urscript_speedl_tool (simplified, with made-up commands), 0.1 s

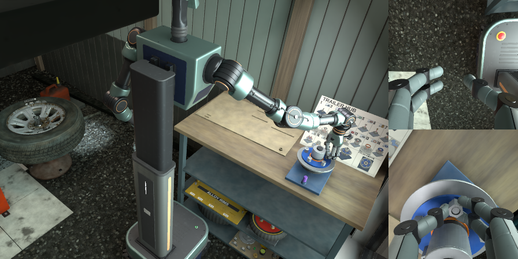R 737 1052 1182, -1 100 0, 14 0 -99, 6, tips 0 -11 145, 12 15 147, -12 10 146. L -261 1368 1478, -11 99 6, 73 12 -67, 30, tips 0 24 145, 12 -23 147, -12 -23 147. Base. Camera 2028, 4 62 79, 100 -6 0

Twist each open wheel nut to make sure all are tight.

right: speedl(in_tool([-0.001, -0.005, -0.002, 0.00, 0.00, 0.00]), a=5)
right: rq_move(255)
right: set_thumb([0.000, 0.000, 0.000])
right: set_index([0.000, 0.000, 0.000])
right: set_middle([0.000, 0.000, 0.000])
left: speedl(in_tool([0.000, 0.000, 0.000, 0.00, 0.00, 0.00]), a=5)
left: rq_move(195)
left: set_thumb([0.000, 0.000, 0.000])
left: set_index([0.000, 0.000, 0.000])
left: set_middle([0.000, 0.000, 0.000])
set_base([0.000, 0.000, 0.00])
